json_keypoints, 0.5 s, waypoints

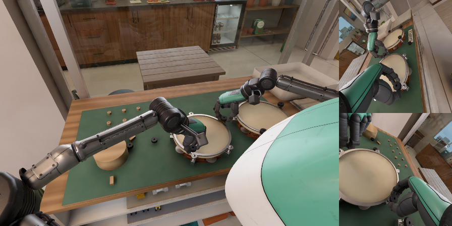R 607 -117 81, -1 0 -100, 66 75 -1, 17, tips 16 30 124, 24 62 125, 7 62 125, -10 43 56, -22 42 51. L 471 62 103, -1 1 -100, -50 86 1, 18, tips 15 -28 124, 24 -61 125, 6 -61 125, -10 -43 56, -22 -42 51. Base. Camera 112 214 569, 75 -16 -64, -22 -98 -1
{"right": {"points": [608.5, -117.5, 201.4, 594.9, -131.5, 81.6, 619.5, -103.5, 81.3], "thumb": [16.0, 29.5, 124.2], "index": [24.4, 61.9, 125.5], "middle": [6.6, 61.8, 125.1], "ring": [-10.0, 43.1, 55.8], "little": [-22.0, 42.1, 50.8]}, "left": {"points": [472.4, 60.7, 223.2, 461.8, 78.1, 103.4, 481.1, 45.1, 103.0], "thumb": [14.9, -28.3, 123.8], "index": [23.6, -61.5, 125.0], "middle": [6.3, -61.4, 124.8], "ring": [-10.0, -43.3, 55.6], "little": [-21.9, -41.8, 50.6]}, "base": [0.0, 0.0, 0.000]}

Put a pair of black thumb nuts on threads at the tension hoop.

{"right": {"points": [608.9, -117.4, 200.6, 600.1, -125.8, 80.7, 614.9, -109.0, 80.5], "thumb": [17.4, 43.7, 120.2], "index": [22.9, 54.6, 123.3], "middle": [6.3, 54.6, 122.3], "ring": [-10.1, 43.3, 55.7], "little": [-21.7, 42.1, 50.7]}, "left": {"points": [467.0, 54.1, 206.2, 460.2, 65.0, 86.3, 471.9, 45.0, 86.1], "thumb": [15.9, -41.7, 120.1], "index": [22.6, -55.6, 123.2], "middle": [6.1, -56.6, 123.0], "ring": [-10.2, -43.6, 55.5], "little": [-21.5, -41.8, 50.5]}}
